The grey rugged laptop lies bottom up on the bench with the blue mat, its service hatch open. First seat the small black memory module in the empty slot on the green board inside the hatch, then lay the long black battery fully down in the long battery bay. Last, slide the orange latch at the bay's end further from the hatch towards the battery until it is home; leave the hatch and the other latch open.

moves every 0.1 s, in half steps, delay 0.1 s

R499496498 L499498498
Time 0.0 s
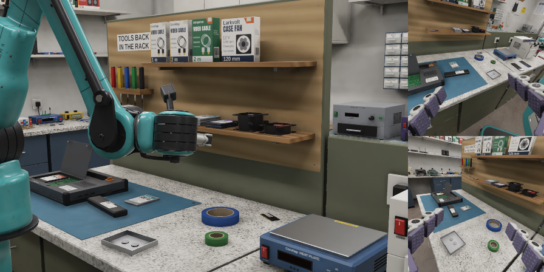C509 R482539497490518598599513508116e430453454 L326531569593533515526464411116e298449488

R499500498 L497500497
R499512498e500514500 L497510497e500514500
R497526497e500530500 L497526497e500530500
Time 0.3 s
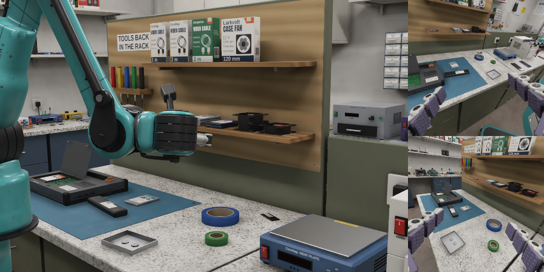C509 R482539497490518598599513508116e431454454 L326531569593533514526464411116e298449488

R497542497e500546500 L499542498e500546500
R497554497e506554498 L499554498e497554505
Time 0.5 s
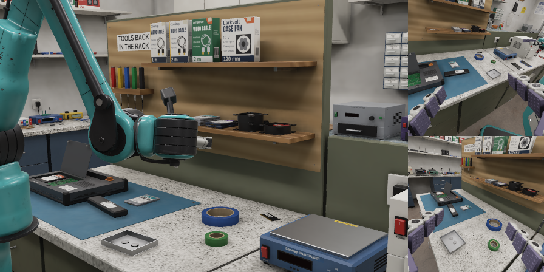C509 R482542497490518598599513508116e431458454 L326534569593533514526464411116e298453488

R499562498e515560495 L499562498e496556511
R500558497e510558496 L499558498e497554508
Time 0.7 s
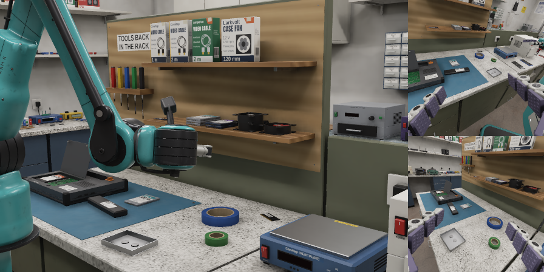C509 R482548497490518598599513508116e432463453 L326540569593533515526464411116e298458489

R499552498e504554499 L499552498e498552504
R497546497e500550500 L497548497e500550500
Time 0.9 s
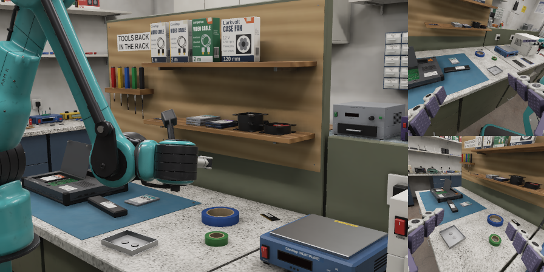C509 R482553497490518598599513508116e432468453 L326545569593532515526464411116e297463489

R497546497e498550501 L497548497e500550500
R499546498e498550501 L497546497e500550500
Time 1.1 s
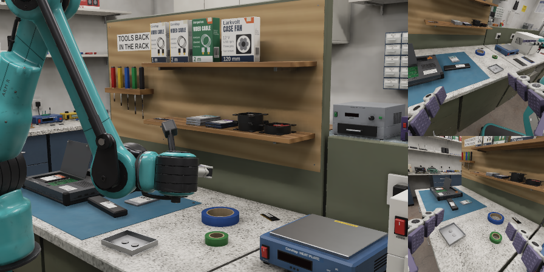C509 R482557497490518598599513508116e432472453 L326550569593532514526464411116e297467489

R499548498e500552500 L499548498e500552500
R499548498e498552501 L499548498e502552499
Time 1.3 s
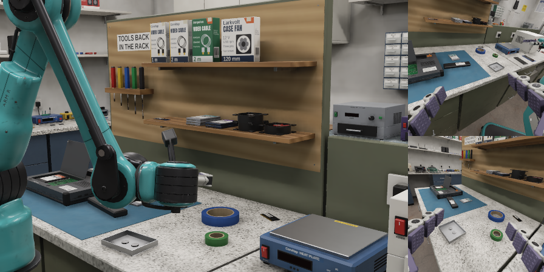C509 R482562497490518598599513508116e432477453 L326554569593532515526464411116e297472489

R497550497e500552500 L499550498e500552500
R497546497e500550500 L497546497e500550500
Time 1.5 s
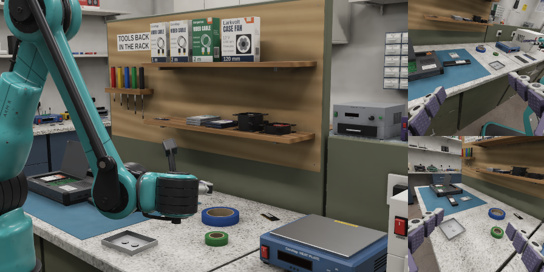C509 R482566497490518598599513508116e432481453 L326559569593533515526464411116e297476489

R499540498e494548502 L499540496e503548495
R499528498e485540505 L499530496e505542488
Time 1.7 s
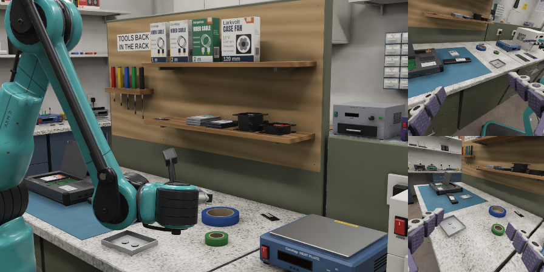C509 R482571497490518598599513508116e432486453 L326563569593533514526464411116e297481489

R499516498
hold
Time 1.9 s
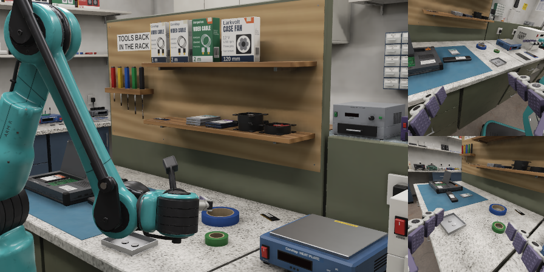C509 R482573497490518598599513508116e430488454 L326566569593533514526464411116e298484487

hold
hold
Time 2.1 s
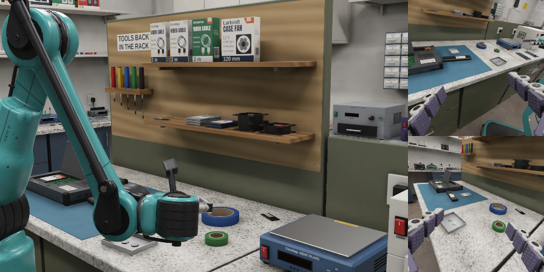C509 R482574497490518598599513508116e430488454 L326566569593533514526464411116e298484487

hold
hold
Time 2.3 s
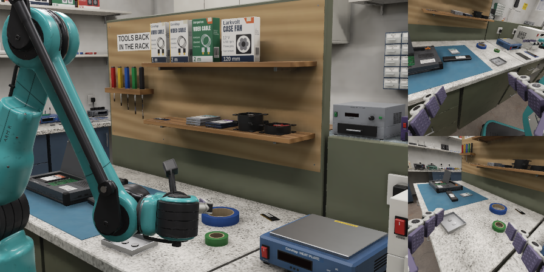C509 R482574497490518598599513508116e431488454 L326566569593533515526464411116e298484487

R507500508499496498500
R521506521497492500491 L499498498
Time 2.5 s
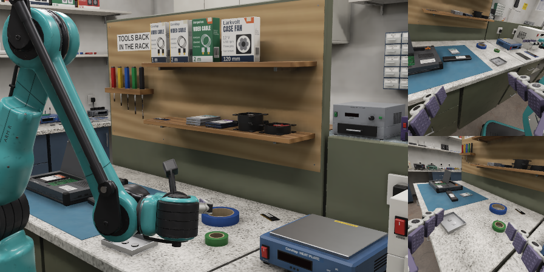C509 R482574497489519598599513508116e431489454 L326566569593533515526464411116e298484487

R544514544492486499500
R564522564486482499484
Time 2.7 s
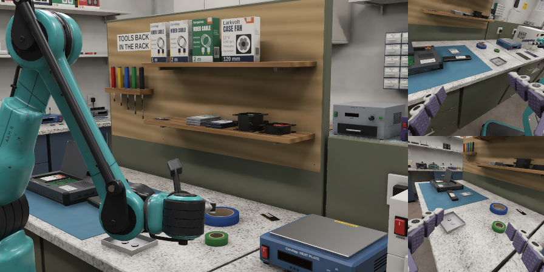C509 R485575500486520597598513512115e434490455 L326566569593533515526464411116e298484487

R578526581485480497500
R586530590483480496491
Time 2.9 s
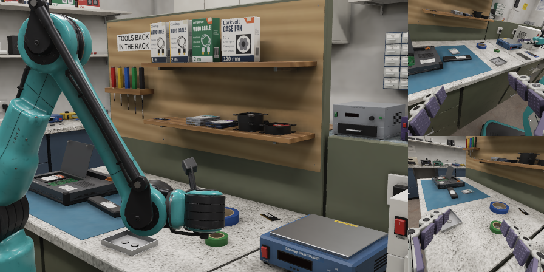C509 R492578507479525595598513518100e438492458 L326566569593533515526464411116e298484487

R590532594482482494500
R591532596481484493493
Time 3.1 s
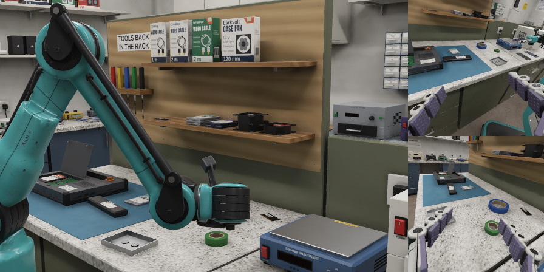C509 R500581516474530592596513523092e444495462 L326566569593533515526464411116e298484487

R591532596482486492500
R591532596484488490492
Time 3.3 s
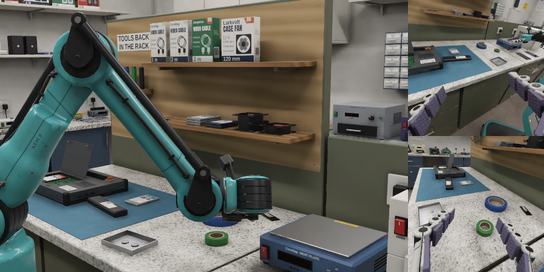C509 R508584524470536588595513528085e449498466 L326566569593533515527464411116e298484487

R593532594482490489500
R594530596482492489493
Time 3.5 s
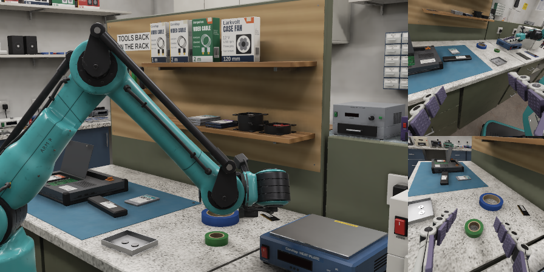C509 R516587533467541585594512531077e454503471 L326566569593533515527464411116e298484487

R594530596483492486500
R594530596484494485493
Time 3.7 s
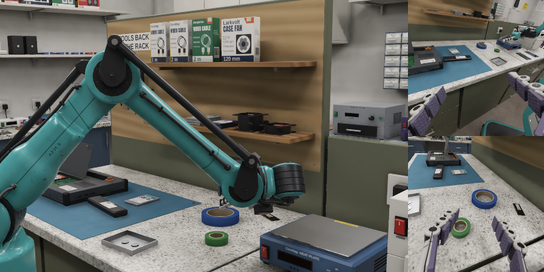C509 R525590541466547581594510533069e459508475 L326566569593533515527464411116e298484487

R593532594484494485500
R593532594484496485493
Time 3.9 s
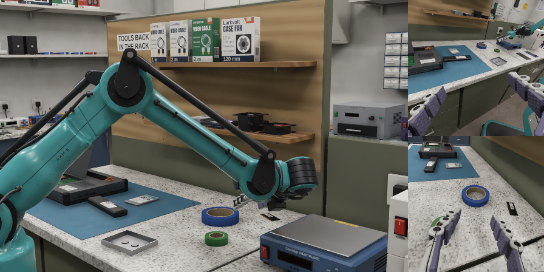C509 R533593550466552578593508535062e464514480 L326566569593533515527464411116e298484487

R594532596486496483500
R591530596486498483495
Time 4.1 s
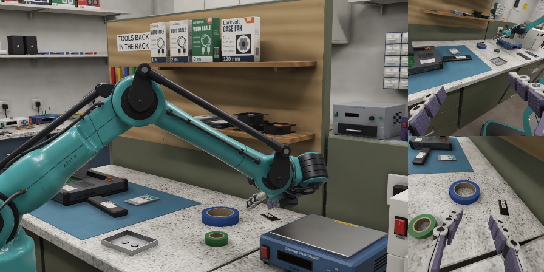C509 R541596558467558575593506537055e468521485 L326566569593533515527464411116e298484487

R581530599488498484500
R562530602490500485500
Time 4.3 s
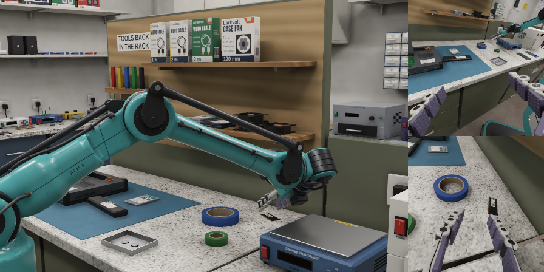C509 R549599567468562572592503538049e472531490 L326566569593533515527464411116e298484487

R531528600494500490500
R502524594496502493500
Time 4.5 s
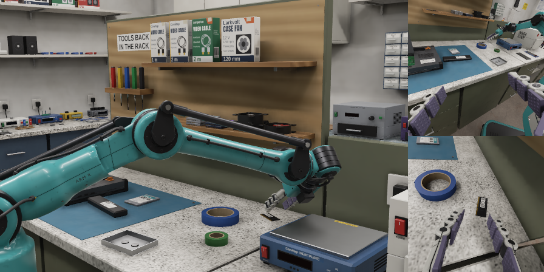C509 R553602576470565569592502539049e474540495 L326566569593533515527464411116e298484487

R488516574
R482508553
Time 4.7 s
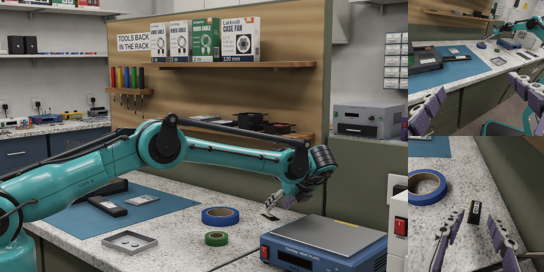C509 R552605584471566569592501539049e474543499 L326566569593533515527464411116e298484487

R488502529
R494500511502500499500
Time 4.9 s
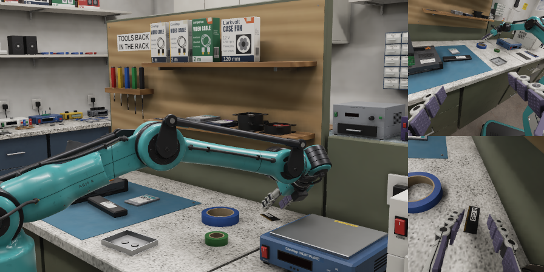C509 R551605587471566569592500538049e473543500 L326566569593533515526464411116e298484487

hold
hold
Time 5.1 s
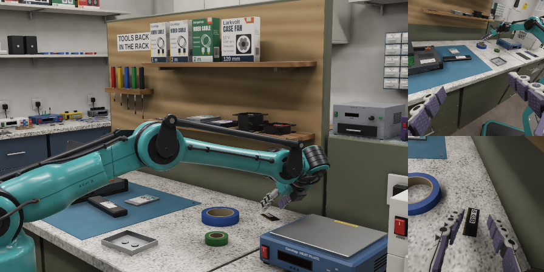C509 R551606588471566569592500538049e473543500 L326566569593533515526464411116e298484487

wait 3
R497492497
R496490495
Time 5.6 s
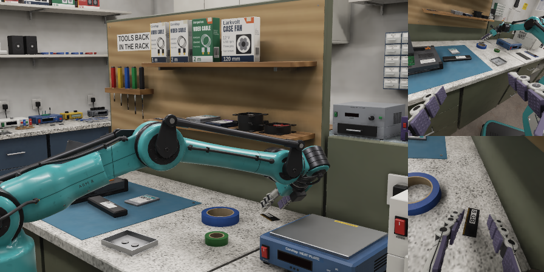C509 R551606588471566569592500538049e473543500 L326566569593533515526464411116e298484487

hold
hold
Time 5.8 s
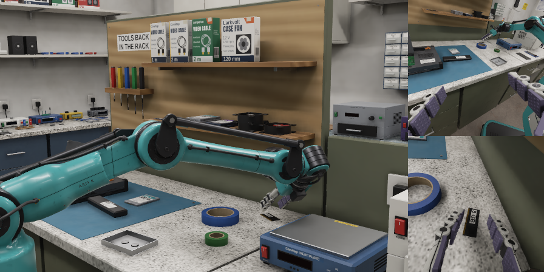C509 R551605588471566569592500538049e473543500 L326566569593533515526464411116e298484487

hold
R499496498500500500493
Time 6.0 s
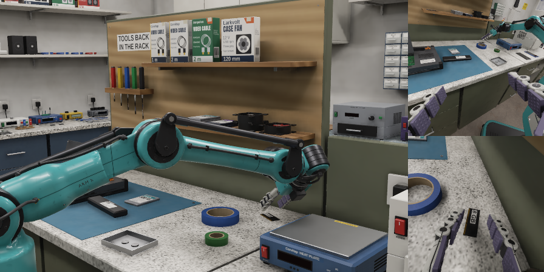C509 R551605587471566569592500538049e473542500 L326566569593533514526464411116e298484487

R499498498
R497502500
R496504501
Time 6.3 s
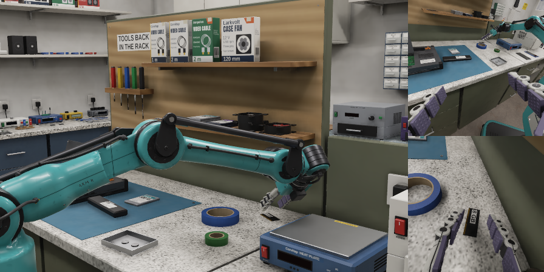C509 R551605587471566569592500538042e473543500 L326566569593533514526464411116e298484487

R494506502
R494508502
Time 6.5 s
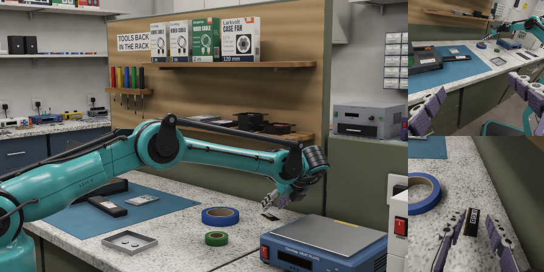C509 R550606588471566569592500538042e473543500 L326566569593533515526464411116e298484487

R494508502
R496508501
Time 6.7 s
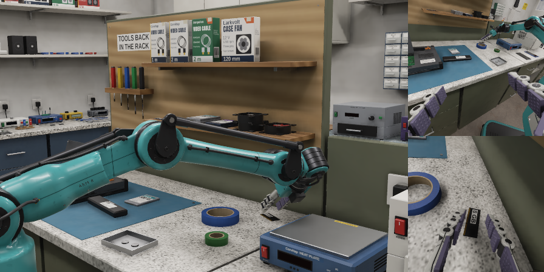C509 R550607588471566569592500538042e473543501 L326566569593533515526464411116e298484487

R496508501
R496508501
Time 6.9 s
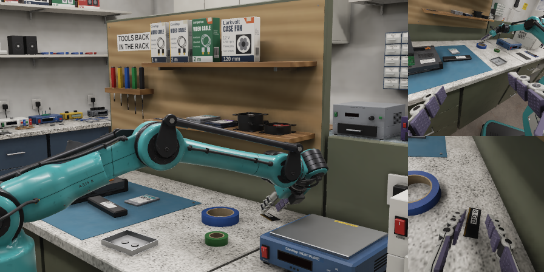C509 R550608588471566569592500538042e473543501 L326566569593533515526464411116e298484487

R494508500
R496508498
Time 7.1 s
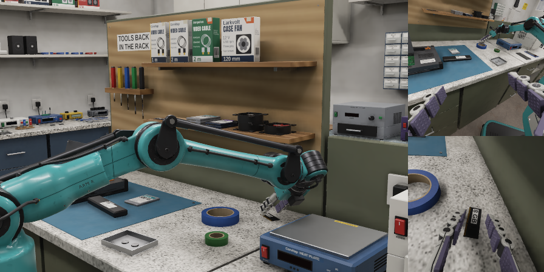C509 R550609589471566569592500538042e473544501 L326566569593533515526464411116e298484487

R497508497
R499508498
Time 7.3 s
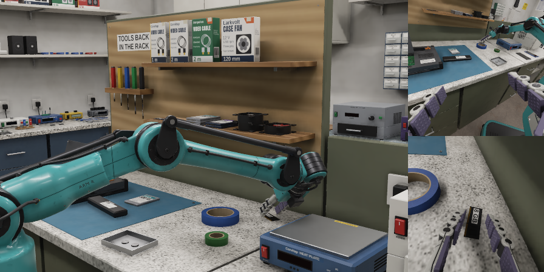C509 R549610589471566569592500538042e473544501 L326566569593533515526464411116e298484487

R499508498
R499508498
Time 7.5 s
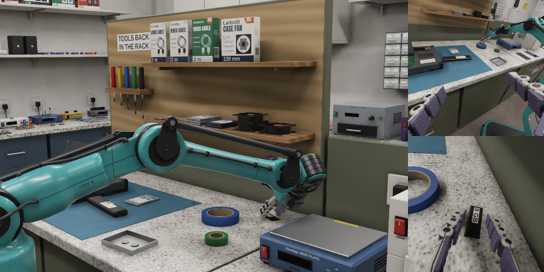C509 R549611589471566570592500538042e474545501 L326566569593533515526464411116e298484487

R499496498
hold
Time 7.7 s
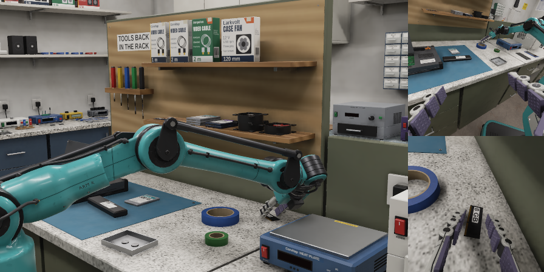C509 R549611589471566570592500538043e474545501 L326566569593533515526464411116e298484487

hold
hold
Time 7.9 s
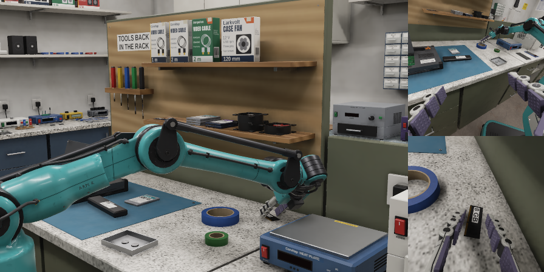C509 R549611589471566570592500538042e474545501 L326566569593533515526464411116e298484487

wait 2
R499494498
R499494498500502500490
R499492498500502500490
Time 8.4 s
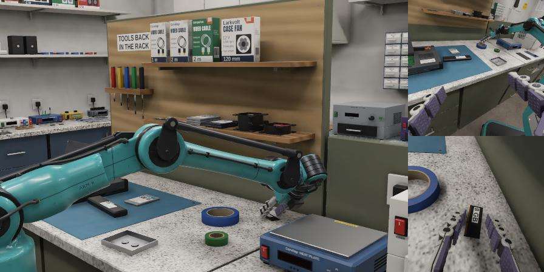C509 R550611589471566569592500538042e474545501 L326566569593533515526464411116e298484487

R497494497500500500460
R497494497500500500465
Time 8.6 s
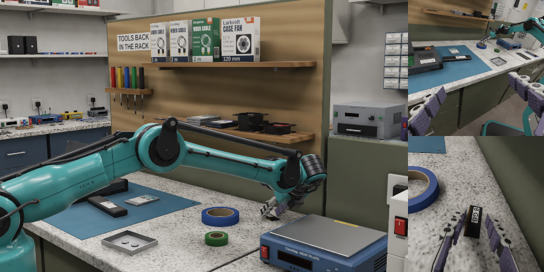C509 R550611589472566570593500538035e473544501 L326566569593533514526464411116e298484487

hold
hold
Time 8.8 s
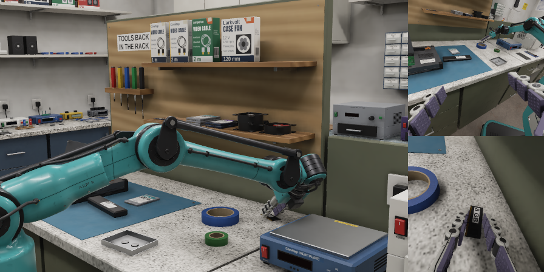C509 R549611589472566570593500538029e473544501 L326566569593533515526464411116e298484487

R499492498
R497480500
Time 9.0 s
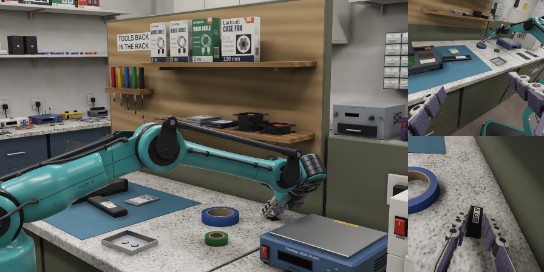C509 R549611589472566570593500538029e473544501 L326566569593533515526464411116e298484487

R497466500
R496458498
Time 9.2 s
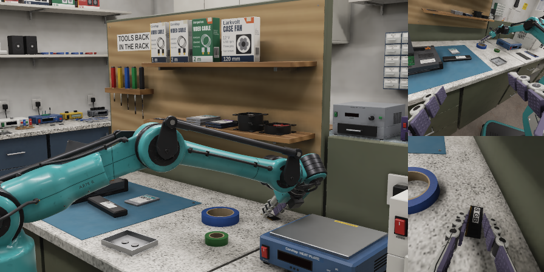C509 R550610589472566569593500538029e473543501 L326566569593533515526464411116e298484487

R497456497
R499468498
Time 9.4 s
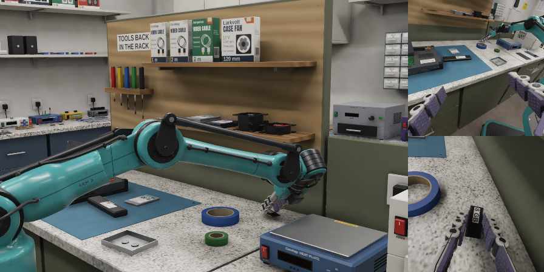C509 R549606589472566569593500538029e473541501 L326566569593533514526464411116e298484487

hold
R499492498
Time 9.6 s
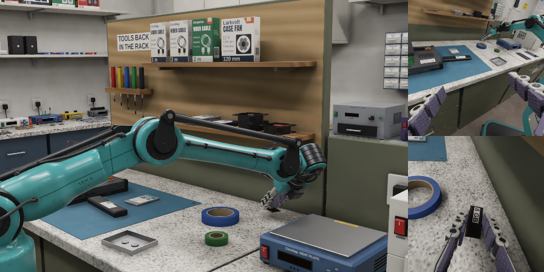C509 R549604589472566569593500538029e472541500 L326566569593533515526464411116e298484487

hold
hold
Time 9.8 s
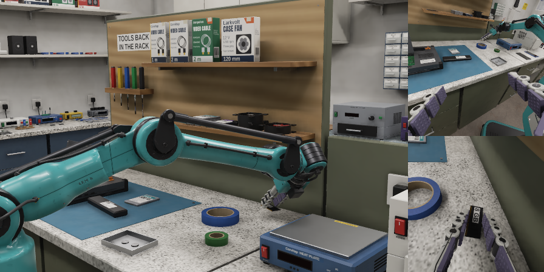C509 R549604589472566570593500538029e472541500 L326566569593533514526464411116e298484487

R503496485
R506494471
R504490446
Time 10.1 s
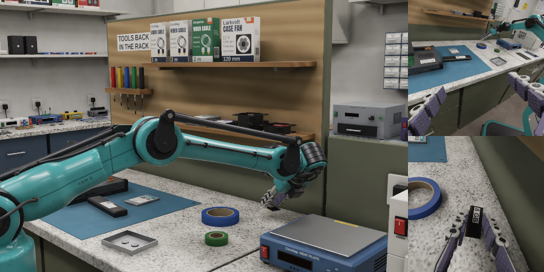C509 R550604588472566569593500538029e473540500 L326566569593533514526464411116e298484487

R490486437
R456478464497498500500
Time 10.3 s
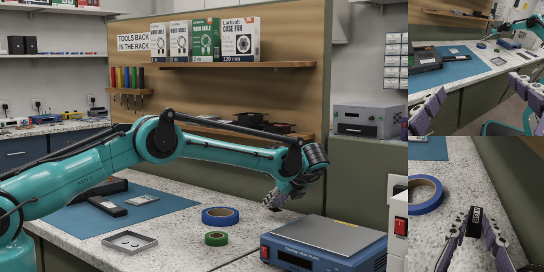C509 R550603583472566570593500537029e472536497 L326566569593533514526464411116e298484487

R416470507
R386466543494496500500
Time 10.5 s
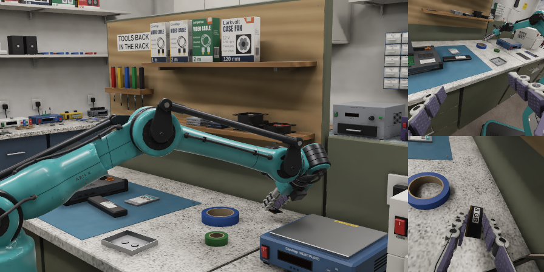C509 R547602580472566570593500538029e469529496 L326566569593533515526464411116e298484487

R377466557
R377468557497496500500
